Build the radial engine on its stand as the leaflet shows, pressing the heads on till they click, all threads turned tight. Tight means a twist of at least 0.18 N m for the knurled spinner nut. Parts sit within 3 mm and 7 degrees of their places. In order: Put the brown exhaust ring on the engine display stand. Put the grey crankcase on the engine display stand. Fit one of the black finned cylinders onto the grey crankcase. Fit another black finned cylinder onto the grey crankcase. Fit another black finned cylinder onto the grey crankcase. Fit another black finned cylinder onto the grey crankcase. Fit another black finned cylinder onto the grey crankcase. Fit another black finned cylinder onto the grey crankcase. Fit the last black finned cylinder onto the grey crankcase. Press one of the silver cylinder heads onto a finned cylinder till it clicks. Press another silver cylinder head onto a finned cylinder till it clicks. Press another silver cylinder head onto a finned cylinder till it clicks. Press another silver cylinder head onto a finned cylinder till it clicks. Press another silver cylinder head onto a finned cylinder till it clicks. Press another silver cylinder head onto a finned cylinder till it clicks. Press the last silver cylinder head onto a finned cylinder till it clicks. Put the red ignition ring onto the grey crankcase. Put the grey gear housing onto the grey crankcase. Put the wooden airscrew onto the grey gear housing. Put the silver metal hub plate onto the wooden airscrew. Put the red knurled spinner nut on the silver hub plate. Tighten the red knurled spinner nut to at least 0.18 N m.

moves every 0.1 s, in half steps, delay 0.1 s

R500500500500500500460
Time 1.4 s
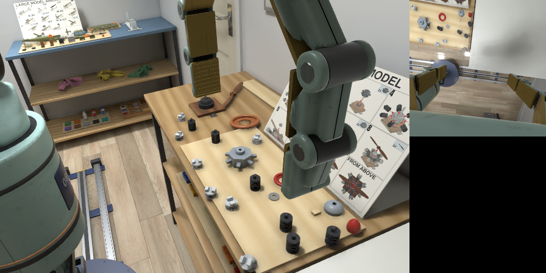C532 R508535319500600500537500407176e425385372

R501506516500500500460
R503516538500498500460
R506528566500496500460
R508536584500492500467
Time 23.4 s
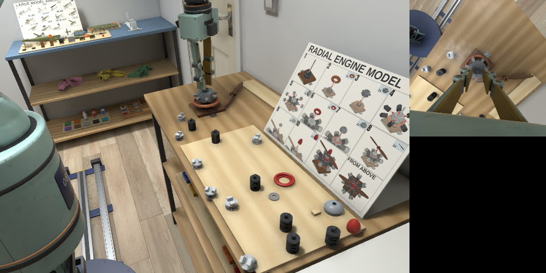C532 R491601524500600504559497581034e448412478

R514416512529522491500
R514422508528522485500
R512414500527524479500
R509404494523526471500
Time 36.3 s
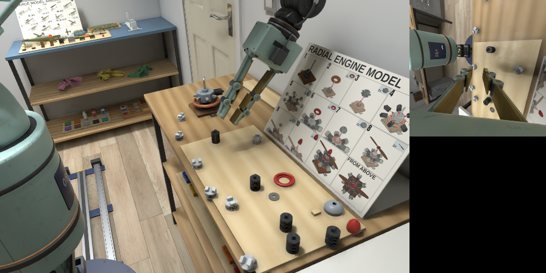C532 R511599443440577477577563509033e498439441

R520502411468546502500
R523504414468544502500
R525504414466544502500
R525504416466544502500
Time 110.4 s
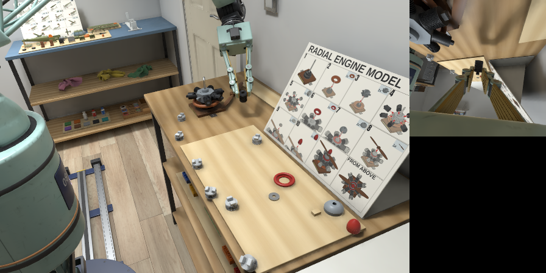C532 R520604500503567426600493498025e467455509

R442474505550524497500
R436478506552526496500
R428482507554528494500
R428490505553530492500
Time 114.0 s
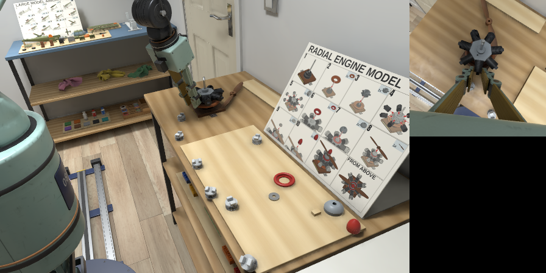C532 R478617510522595524574500432025e454419484

hold
R503502504
hold
R503502504500500500511
hold
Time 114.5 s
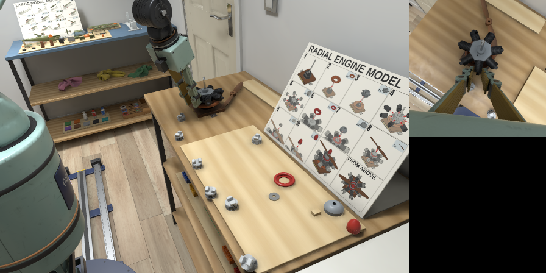C532 R478617510522595524574500432025e453419484

hold
hold
R498496498
R495476495
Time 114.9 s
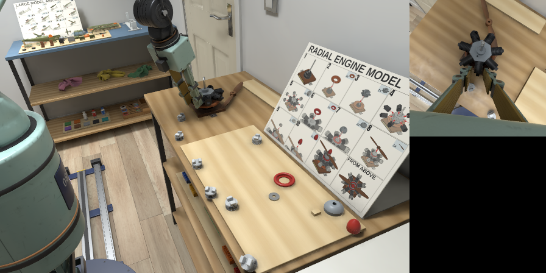C532 R479617511522595524574500432036e453419484

R492454491498496500500
R488450490487488507500
R484460493472478515500
R481474497463470521500
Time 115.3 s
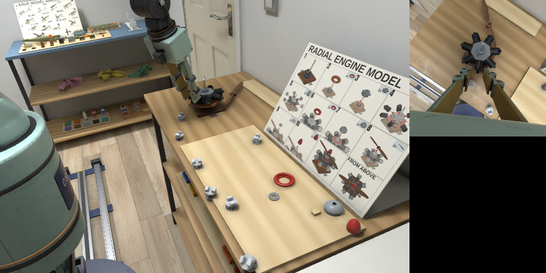C532 R476609509518596520577498437036e446410478

R478482500461464520500
R478494500460462516500
R476498500457462510500
R478500500458460504500
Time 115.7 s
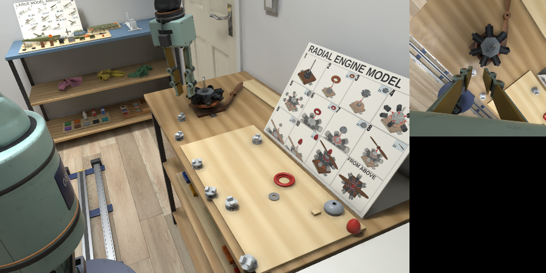C532 R472605508504600495591494460036e440411484

R478504502459458499500
R478506500460458495500
R478508502462458493500
R480508502464456491500
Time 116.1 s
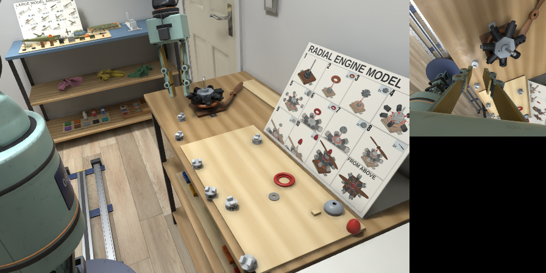C532 R467606508510595469599487492036e433418499

R482510501465456488500
R480510502467454486500
R480510502469454485500
R480512502469454485500
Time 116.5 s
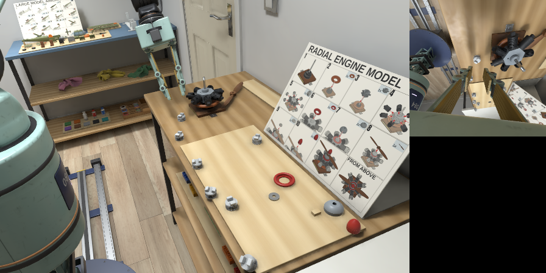C532 R463608508530584454594482528036e421426515

R482512503469454485500
R482514503471452485500
R484514501471452485500
R484516501471452485500
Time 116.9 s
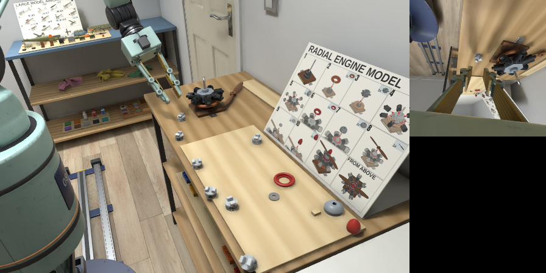C532 R460610509554569452577483561036e406438530

R486516501471454485500
R488518500470454483500
R494522499471456485500
R503530495475468488500
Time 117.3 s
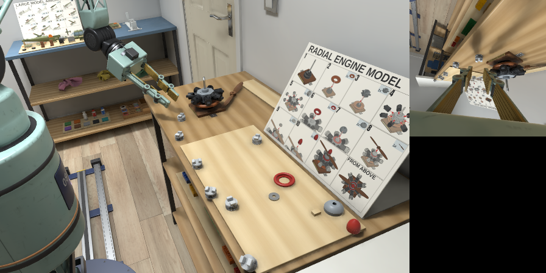C532 R457614509576552461550492586036e392454544

R513534493482480491500
R511524494
hold
R500500498500500500500
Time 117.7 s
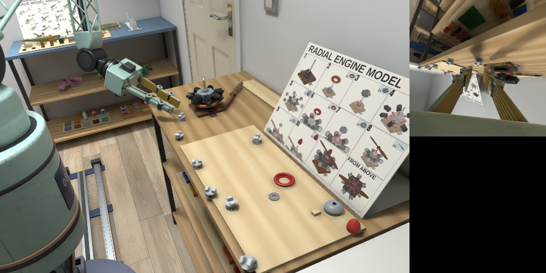C532 R459619508583544466538500592036e390465550

hold
R502502500
R509510496
R517524493
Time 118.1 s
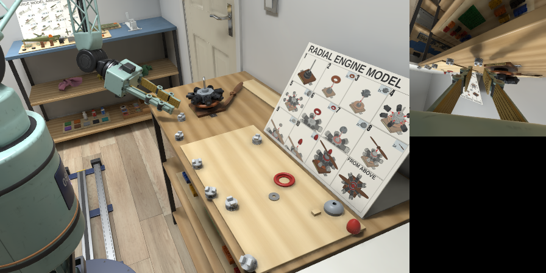C532 R459619508583544466538500592036e391466551

R522532490
R524530489
R521524492
R513516495
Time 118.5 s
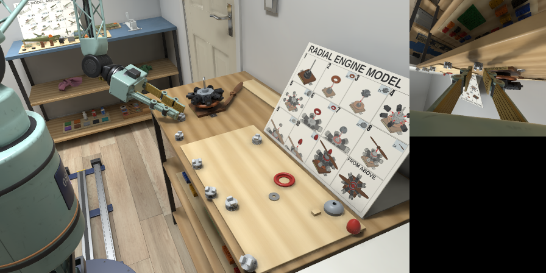C532 R464626506583544465539500592036e397473553

R506508497
hold
hold
hold
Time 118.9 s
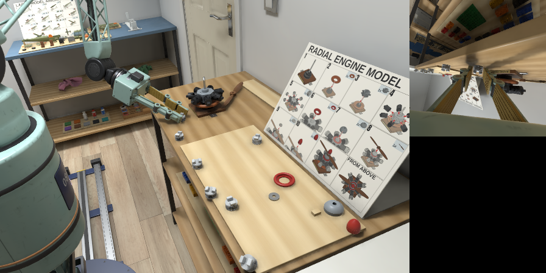C532 R465627505583544466538500592036e398474553

R500500500500500500490
hold
hold
hold
hold
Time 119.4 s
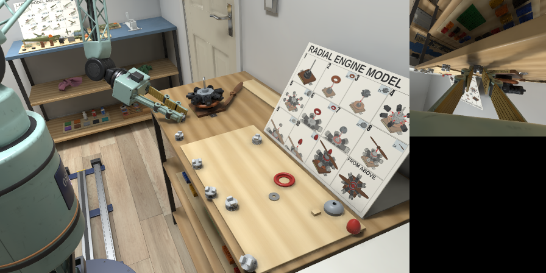C532 R465627505583544466538500592028e398474553

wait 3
R500476498502498502500
R497452496505498505500
R497444484513500514500
R499454474519504523500
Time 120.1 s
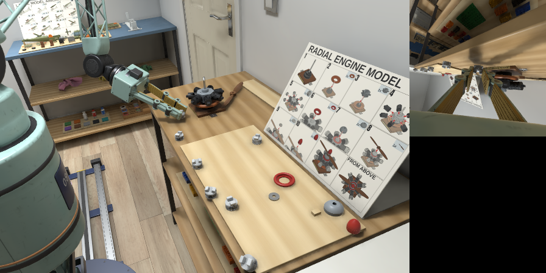C532 R465622505583546467537499593028e398467550

R504460467522506530500
R513468469525508534500
R523476471529512533500
R532482478529516533500
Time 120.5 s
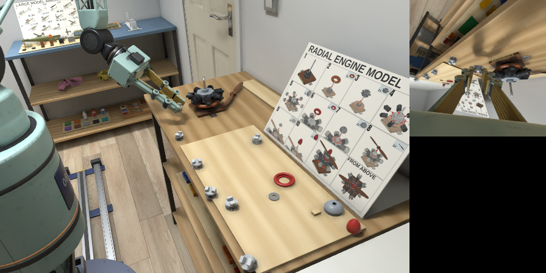C532 R466613498569568475542491590028e413436527

R535484481528516531500
R536488487528516529500
R537492491528514527500
R539492493528514527500
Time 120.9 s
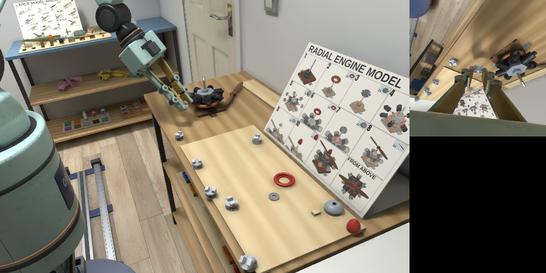C532 R473610495550585483555484582028e430419503

R542492494528512527500
R544494496526510528500
R546496495524508528500
R551498499524506528500
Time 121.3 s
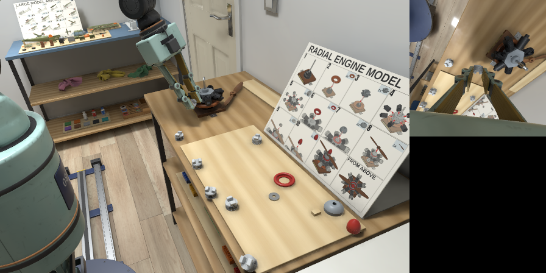C532 R480609494534594494564481574028e441413487

R553498502524504530500
R556498508524502530500
R563496513524498532500
R573496521527492534500
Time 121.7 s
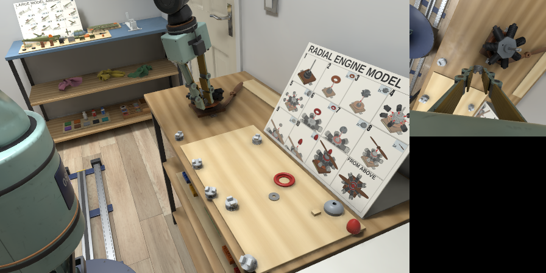C532 R492610494511599511571485569028e460413465

R582498525527486536500
R583504531525480536500
R580512534519472537500
R574522537513468534500
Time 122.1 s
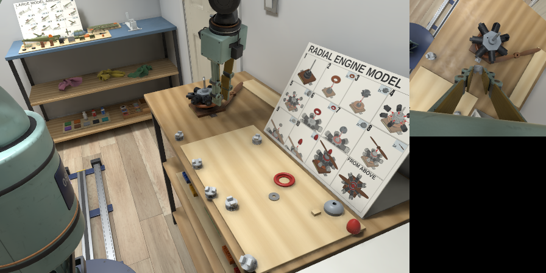C532 R508610499483595525565492575028e480425456

R558528538505470526500
R529536537501478514500
R504538534501488506500
R496526521
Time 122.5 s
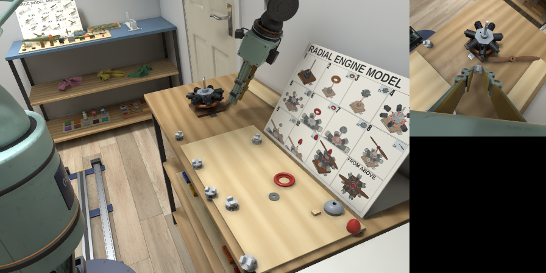C532 R518615506461590521550502587028e492442461

hold
hold
hold
hold
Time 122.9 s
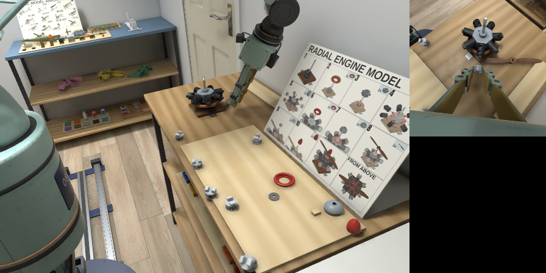C532 R517617507461590521550501587028e492442462

hold
R500502502
hold
hold
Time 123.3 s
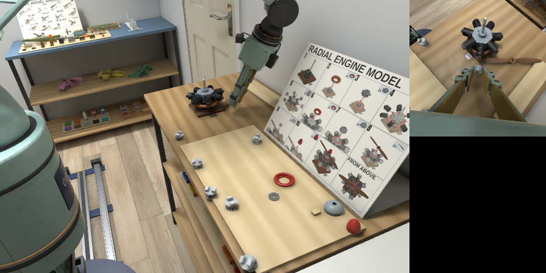C532 R517617508461590522550500587028e492442462

hold
R491502506500500502500
R482502512503498504500
R476502515
R478500512500500502500
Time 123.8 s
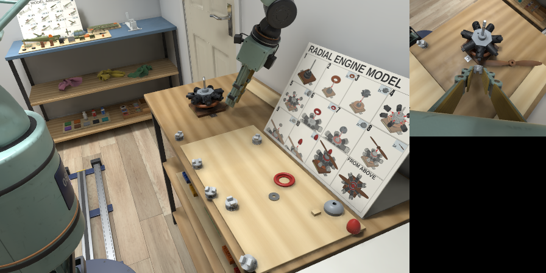C532 R514618509460589522549500587028e492443463

R483500509
R489500506
R491500504
R493500503
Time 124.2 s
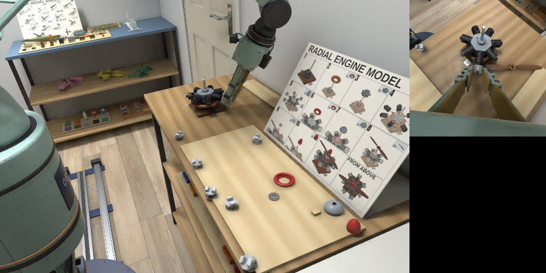C532 R512618511460589522549501587028e491442465

hold
hold
R500500500
R506500497
R505500495500500500500
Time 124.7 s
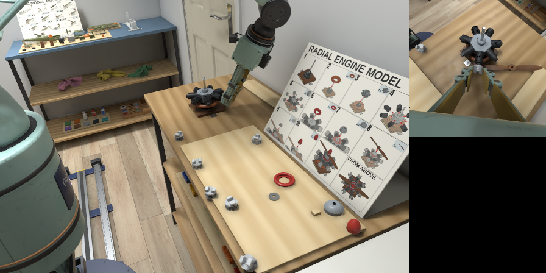C532 R512618511460589522549501587028e491442465

R503498495497500496500
R498498500
R493498503
R493500505
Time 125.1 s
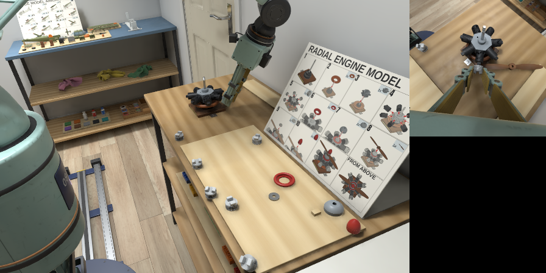C532 R512617511461590521549501587028e490441465

R493498505
hold
hold
R502500500
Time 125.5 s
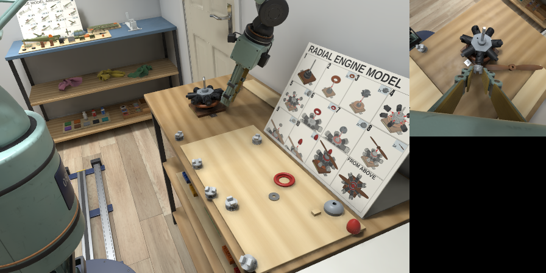C532 R511617511461590521549501587028e489441465

R506500497
R506500497
hold
R498500500
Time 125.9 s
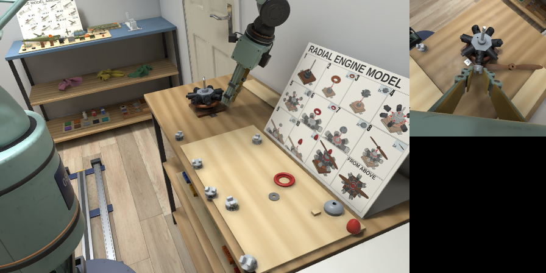C532 R512617510461590521549501587028e490441465

R494500503
R493498505
R493498505
hold
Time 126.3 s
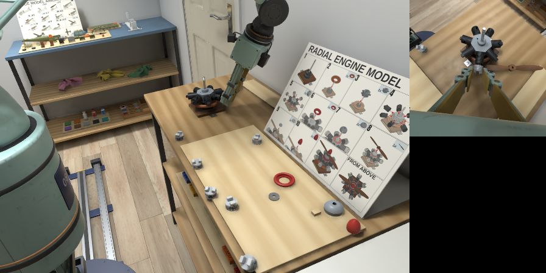C532 R511617511461590521549501587028e489441465

hold
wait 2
R498500502
R496500503
R494500503
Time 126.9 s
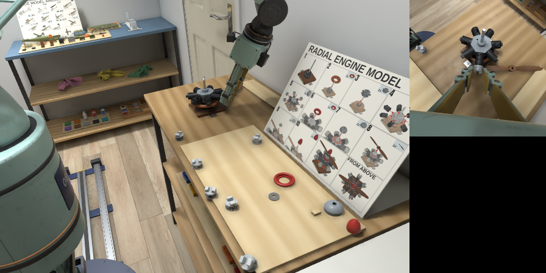C532 R511617511461590521549501587028e489441466

R494500503
hold
hold
R498500500500500500508
hold
